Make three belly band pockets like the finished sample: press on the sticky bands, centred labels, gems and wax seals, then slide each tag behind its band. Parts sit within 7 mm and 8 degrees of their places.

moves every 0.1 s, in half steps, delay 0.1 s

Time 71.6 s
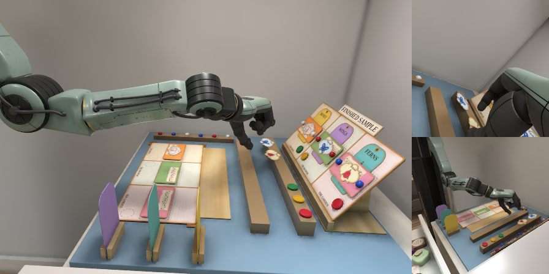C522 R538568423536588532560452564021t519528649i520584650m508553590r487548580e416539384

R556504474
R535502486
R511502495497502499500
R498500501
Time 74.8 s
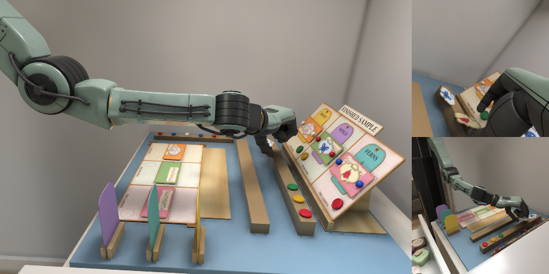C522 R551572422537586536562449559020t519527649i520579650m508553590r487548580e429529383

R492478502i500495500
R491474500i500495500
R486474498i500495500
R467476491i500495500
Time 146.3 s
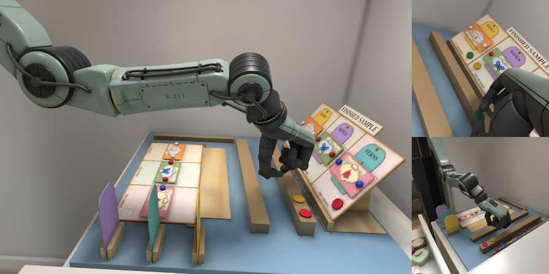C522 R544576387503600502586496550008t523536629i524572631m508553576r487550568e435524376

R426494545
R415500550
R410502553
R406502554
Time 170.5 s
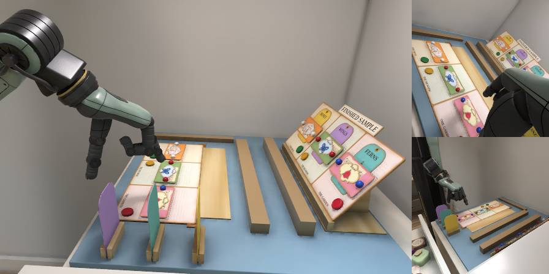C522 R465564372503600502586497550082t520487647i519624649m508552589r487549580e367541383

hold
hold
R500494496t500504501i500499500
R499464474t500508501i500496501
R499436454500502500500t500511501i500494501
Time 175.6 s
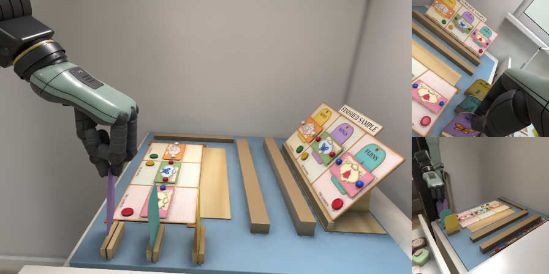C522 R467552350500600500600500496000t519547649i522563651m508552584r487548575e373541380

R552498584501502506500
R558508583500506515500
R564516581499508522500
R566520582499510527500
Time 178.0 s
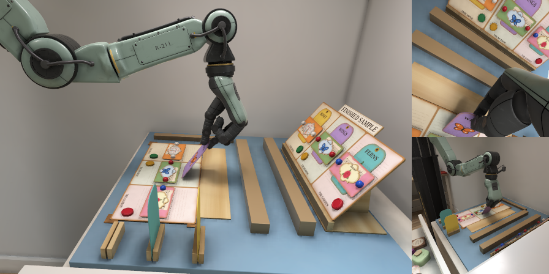C522 R505567408450586502584549478000t520547649i523563651m508552583r487549573e425519395

hold
R500500500t501504499i500496499
Rt500502500i500498500
R502502499t500499500i500501500
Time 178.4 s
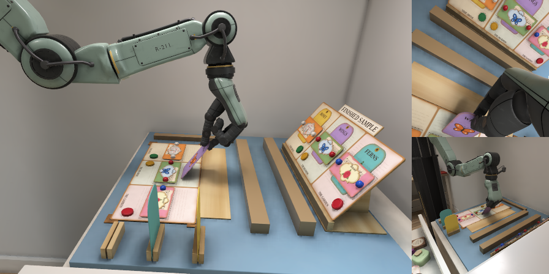C522 R505567408450586502584549478000t520547649i522563651m508552583r487549573e425520395

R504504500
R508508503t500499500i500501500
R511514504t500499500i500501500
R517524503t501497500i500502500
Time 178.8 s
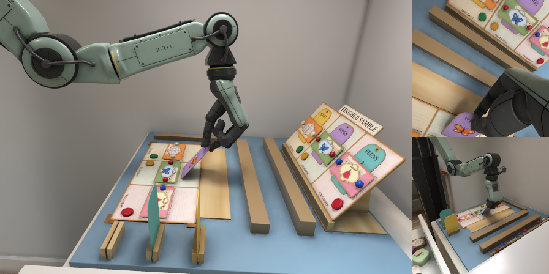C522 R506568408450586502584550478000t519546649i522565651m508552583r487549573e425519395

R522534501t500494500i499506500m500500502r500500501
R522542499i499507500m500500504r500499504
R517544499499500498500t500498500m500500505r500499505
R513538499m500500503
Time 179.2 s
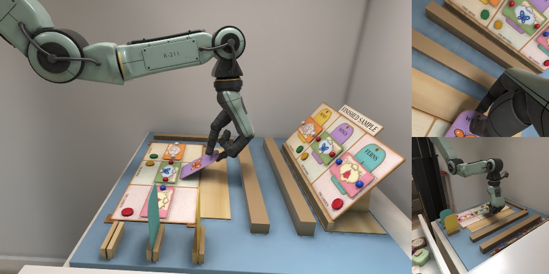C522 R511575408449586502584550478001t520541649i522570651m508552585r487549575e429516396

R509532500m500500503r500500503
R513522499
R517510499500498496500
R513504499501492484500
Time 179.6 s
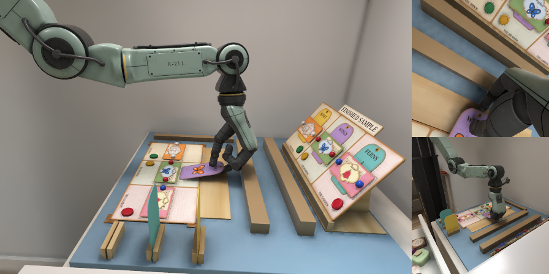C522 R513583408449586502584550478002t520541649i521572651m508552589r487548579e431514396

R500502500503488472500
R491500500505486467500
R491500500504484465500
R493502499505484467500
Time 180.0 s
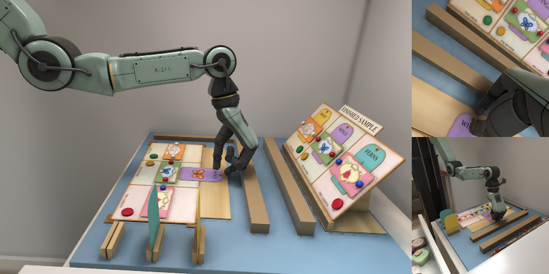C522 R515583408465594500593534486002t520541649i521572651m508552589r487548580e421522394

R496504500505486469500
R497502499502490481500
hold
R500500500
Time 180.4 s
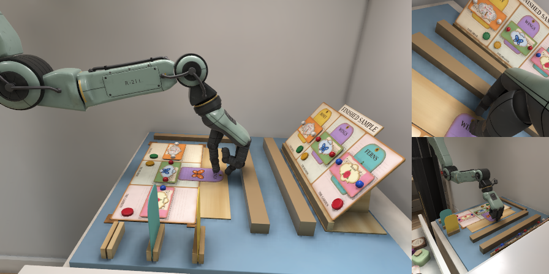C522 R515584407486599500599514497002t520541649i521572651m508552589r487548580e408530392

hold
hold
hold
R495502503
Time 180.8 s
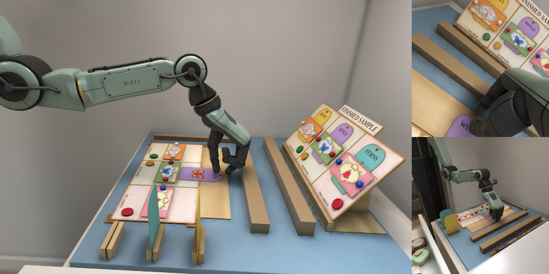C522 R515584407486599500599514497002t520541649i521572651m508552589r487548580e408530392

R491504504
R491504504
R494504501
R487504500i500499499
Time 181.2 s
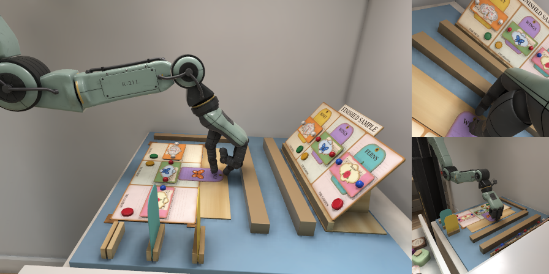C522 R514585408486599500599514497003t520541649i521573651m508552589r487548580e407531392

R476504500
R466504503500500500500
R459502501
R454502501
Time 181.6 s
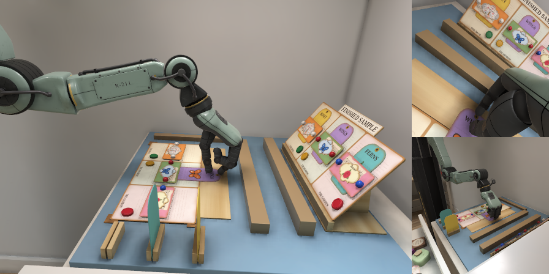C522 R508585408486599500599514497002t520541649i521572650m508552589r487548580e400534391

R457502502
R461502501
R463502502
R470502501
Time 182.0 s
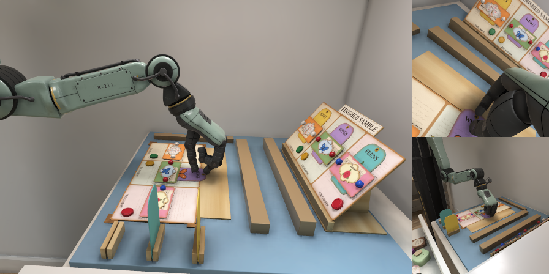C522 R499585408487599500599513497002t520541649i521572650m508552589r487548580e392537390

R476502500
R487500500
R496500500
Ri500500501
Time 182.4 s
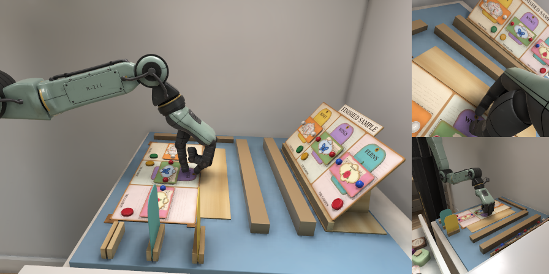C522 R495585409486599500599514497002t520541649i521572650m508552589r487548580e389538390

hold
Rt500498500i500502501
R504494500t500495500i499506500
R509484500i499507500
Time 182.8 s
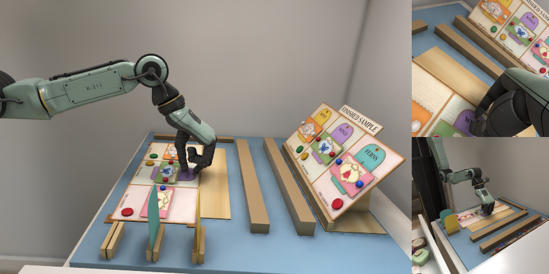C522 R495585409486599500599514497003t520540649i521571651m508552589r487548580e389538390

R508468498
R503452497i500501500
R499434489
R497418479
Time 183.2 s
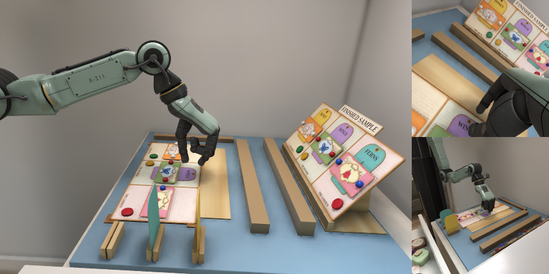C522 R496576408486599500599514497010t520536649i521577650m508552589r487548580e391537390

R497412475
R495414469
R489430452500500500500
R484448432501500497500
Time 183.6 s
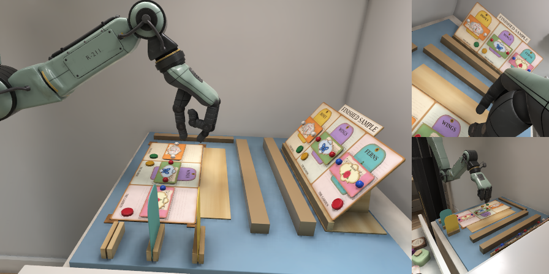C522 R495556400487599500599513497009t520536649i521577650m508552589r487548580e396536389

R480472414500500496500
R478490404499500494500
R476498401498500492500
R477500403498500492500
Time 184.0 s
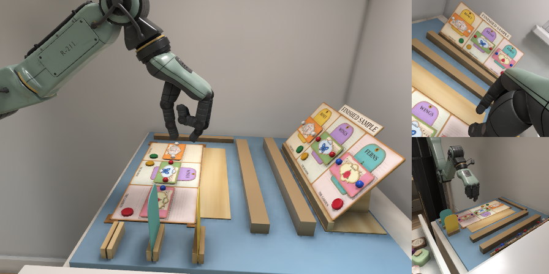C522 R491552383491600501600509497009t520536649i521577650m508552589r487548580e393537384

R477500403499500494500
R477498403499500494500
R477500403498502492500
R478502409499502494500
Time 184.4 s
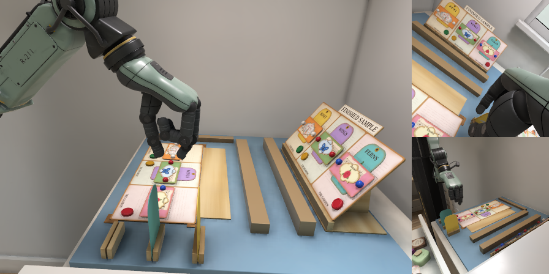C522 R486552358498600500600502497009t520536649i521577650m508552589r487548580e386538377

R482502423498500496500
R487502438
R493504466
R498502490
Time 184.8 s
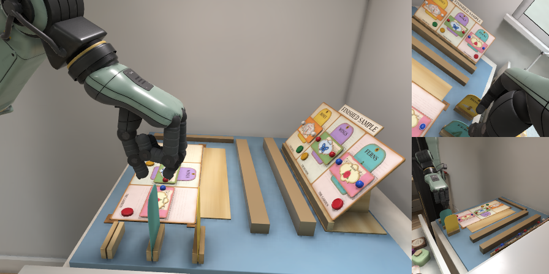C522 R483553345500600500600500497009t520536649i521577650m508552589r487548580e385538374

hold
hold
hold
R501526502
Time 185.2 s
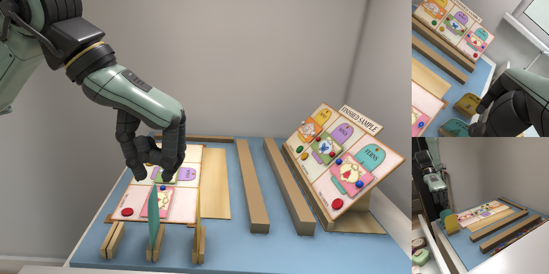C522 R482553345500600500600500497009t520536649i521577650m508552589r487548580e385538374

R501550502
R499548503
R499532503
R498516501
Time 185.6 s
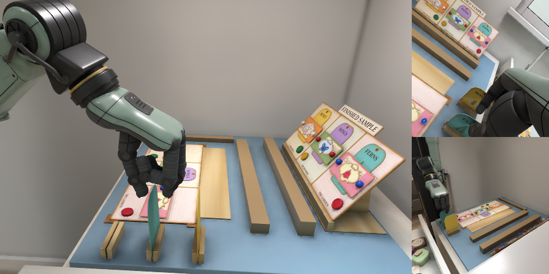C522 R482561345500600500600500497009t520536649i521577650m508552589r487548580e382539376

R500504500
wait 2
Rt500503500i500497500
Rt500507500i501494500
Ri501494500
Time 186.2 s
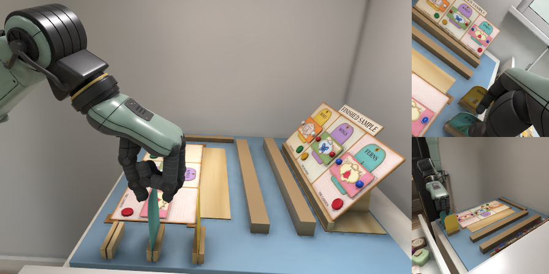C522 R482563345500600500600500497007t520537649i521575650m508552589r487548580e381539376

Rt500506500i501494500
Rt499506500i500494500
Rt499506500i500494500
R500498500t500506500i501494500
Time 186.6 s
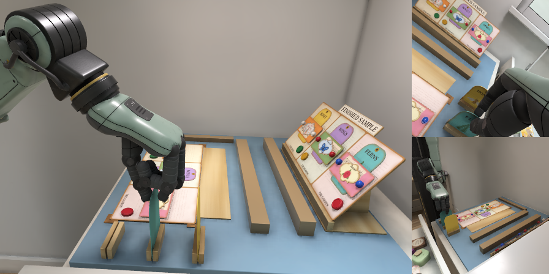C522 R482563345500600500600500497000t520544649i522568651m508552589r487548580e381539376

R500490500t501505498i501495498m500500499r500500499
R500482500t501505498i501495498m500500497r500500497
R500468500t501506498i501494498m500500496r500500496
R501458502t500506499m500500496r500500496
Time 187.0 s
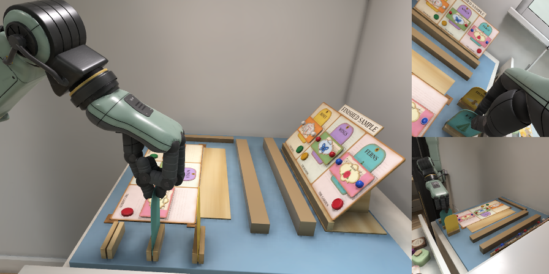C522 R482561345500600500600500497000t520548649i522565650m508552588r487548578e382539376

R507458519m500500497r500501497
R514466540m500500497r500501498
R525480563
R534496577500500504500
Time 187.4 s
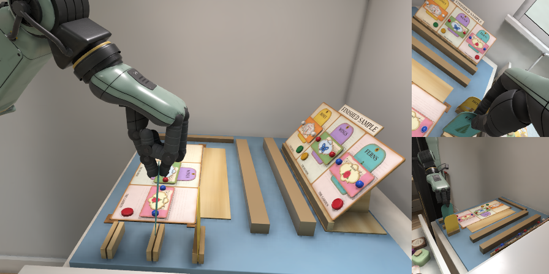C522 R484552349500600500600500497000t519549649i522565651m508552584r487549574e386538375

R537508566500506515500
R542516549499512527500
R545520536497512532500
R546524534498512534500
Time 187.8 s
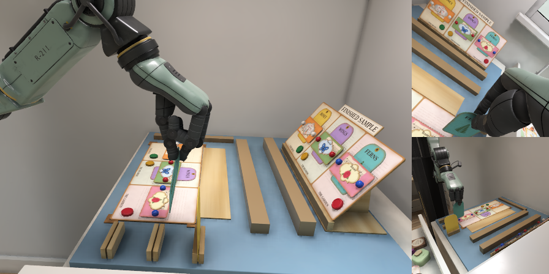C522 R493554364486599499599514491000t519549649i522565651m508552582r487549574e400534378

R546526534498514534500
R546524534497514532500
R544522533498512529500
R539522528497510528500
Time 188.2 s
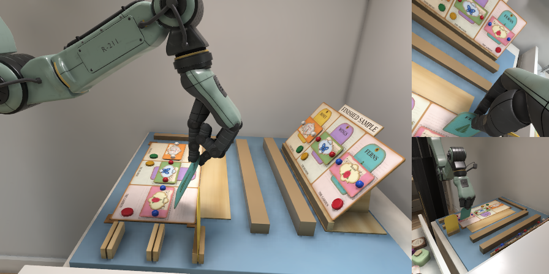C522 R502559372460592500590539481000t519549649i522565651m508552582r487549574e419524381

R526516519498508519500
R511506510
hold
hold
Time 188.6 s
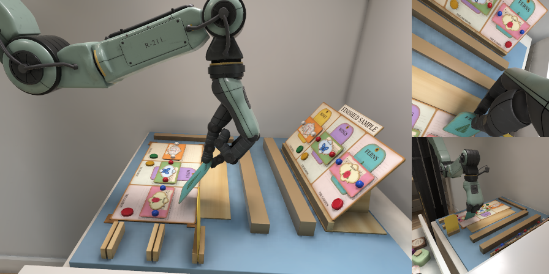C522 R506562375450586501584549476000t519549649i522565651m508552582r487549574e426519382

R497502499
R491514500502496499500
R483524501503494501500
R485522500
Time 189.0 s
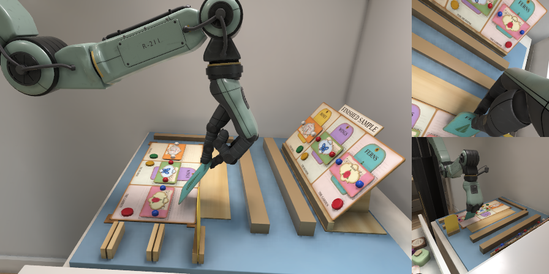C522 R504564375450587501584549478000t519549649i522565651m508552582r487549574e423521382

R493514499500498500500
R498508501
R500504500
hold
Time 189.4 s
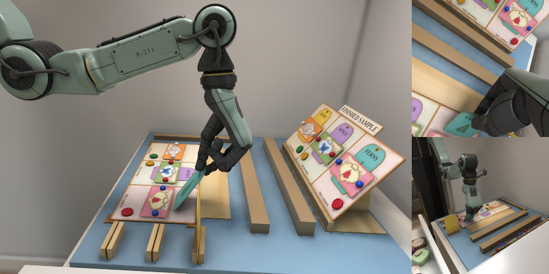C522 R503566375450586501585549479000t519549649i522565651m508552582r487549574e422522382

Rt502505498r500500499
Rt501504499i500496499
Rt500501500i500498500r500501500
R503502501t499500500i500501500r500500501
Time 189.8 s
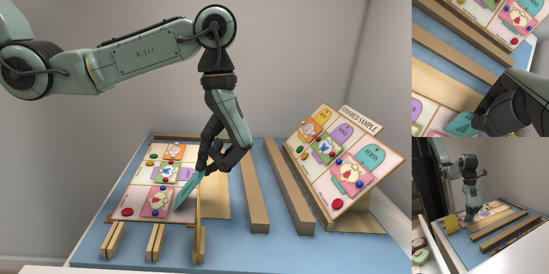C522 R503566375450586501585549479000t519549649i522565651m508552582r487549573e422522382

R504502500t500499500
R504502500
R507506501t501500500i500504500
R511512504t500499499i499509500
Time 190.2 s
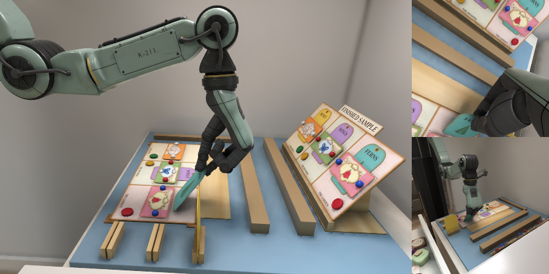C522 R504567375450586501585549479000t519546650i523563650m508552582r487549574e423522382

R517520503t500494499i498514500m500500502r500500502
R521530502t500493499i498512499m500500504r500499504
R522538499t500496499i499503499m500500503r500499504
R520544500i500498500m500500503r500499503
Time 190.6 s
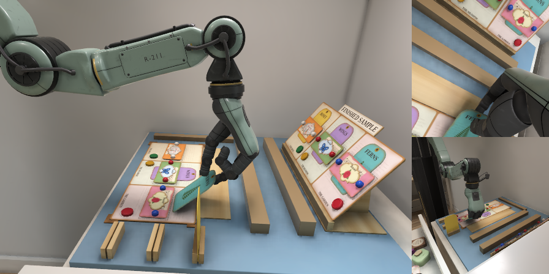C522 R507571376449586501584550479003t519541649i521574650m508552584r487549576e425520382

R515542500m500500503r500500502
R513538499i500498500
R513526499t500500501m500500502
R515516500500500496500
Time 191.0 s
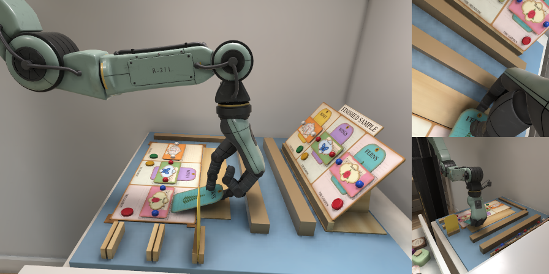C522 R511582376449586501584550480003t519540648i521572650m508552589r487548579e428517382

R513508499502494486500
R504502498503488474500
R495500498505486467500
R493500499506486464500
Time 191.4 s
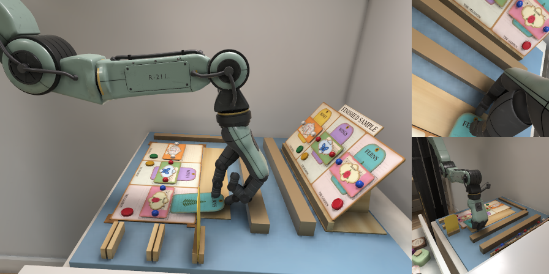C522 R514583375458591500590541484003t519540649i521572650m508552589r487548579e424521381

R493502499506486464500
R495504498505486467500
R497502497502492479500
hold
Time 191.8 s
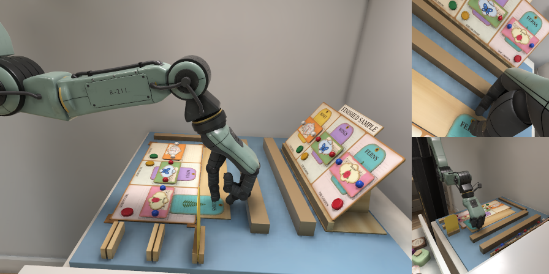C522 R514584375483599500598517495003t519540649i521572650m508552589r487548579e408530381

hold
hold
hold
R493502499
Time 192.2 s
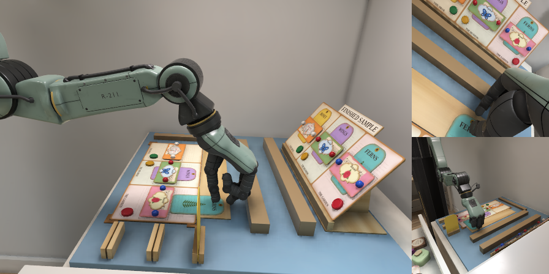C522 R514584375486599500599514496003t519540649i521572650m508552589r487548579e406531381

R489504496
R492506497
R495506498
R487504500
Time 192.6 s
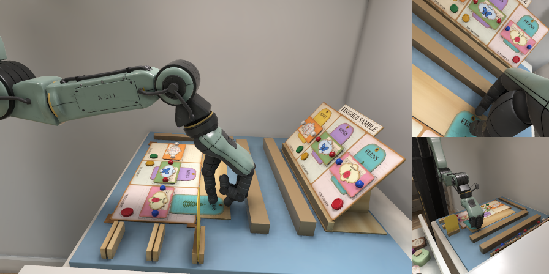C522 R512585374486599500599514496003t519540649i521572650m508552589r487548579e405532380

R476502500
R465502501
R459502501
R457502502i500499500
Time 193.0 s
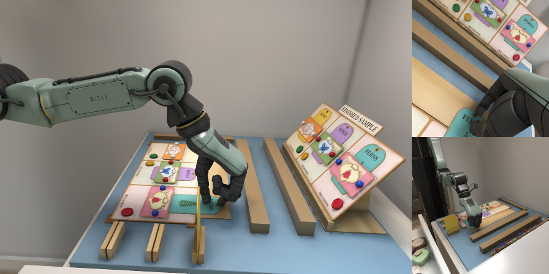C522 R508585374486599500599514496003t519540649i521573650m508552589r487548579e400534381

R459502501501498502500
R461502501
R465502501
R471502500i500498500
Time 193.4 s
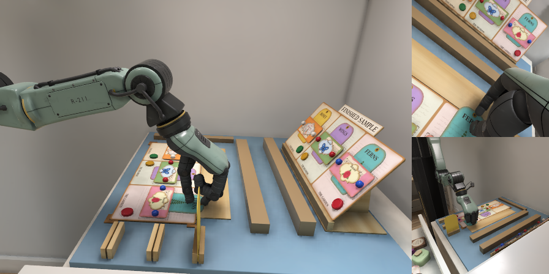C522 R499585375487599500599513497003t519540649i521572650m508552589r487548579e392537382

R476502500
R487502501
Ri500500499
hold
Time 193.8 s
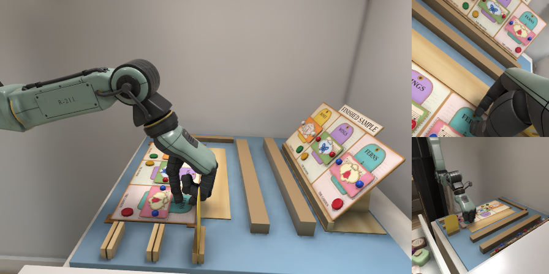C522 R494585375486599500599514497002t519540649i521571650m508552589r487548579e388538382

Ri500501500
R500498500t501499500i500503501
R502492499t500496500i499506501
R506484499i499506500
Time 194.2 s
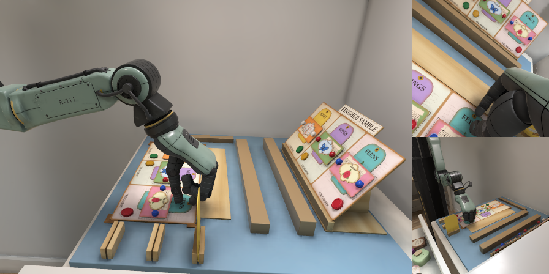C522 R494585375486599500599514497003t519540649i521572650m508552589r487548579e388538382

R508468498i499503500
R507452497i500501500
R506434489
R506418480
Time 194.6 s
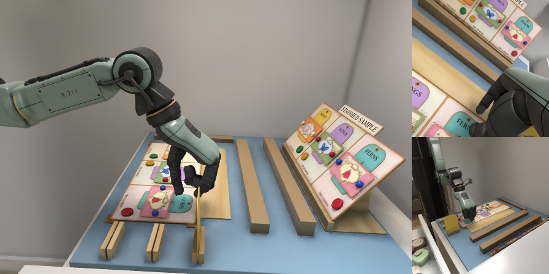C522 R495578374486599500599514497009t519537649i521576650m508552589r487548579e390537382

R506412475
R506414471500500500500
R508430455500500496500
R509446434499500489500
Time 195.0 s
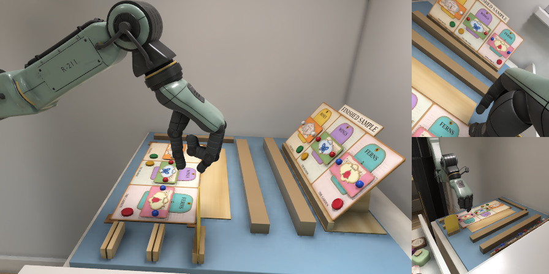C522 R496560369487599500599513497009t519537649i521576650m508552589r487548579e397535379

R512470417499500483500
R514490412500500480500
R512502422
R511504438
